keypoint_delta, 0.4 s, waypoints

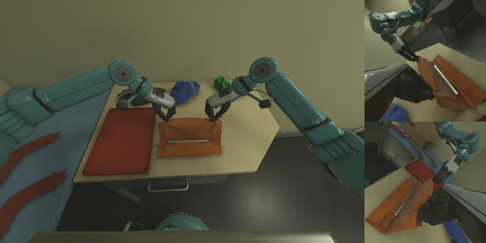R 124 399 337, 0 100 1, -100 0 4, 0, tips 15 40 125, 22 50 125, 6 48 126. L -63 399 334, 0 100 2, -100 0 -7, 0, tips 14 -41 125, 22 -50 126, 6 -50 126. Base. Head 0 52. Camera 1327, 0 78 62, 100 0 0

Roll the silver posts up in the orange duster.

R499490475502498522502498522t503528487i496481491m499490494 L500490475500499521500499521t504471486i497519491m499511494 B500500500 E500500
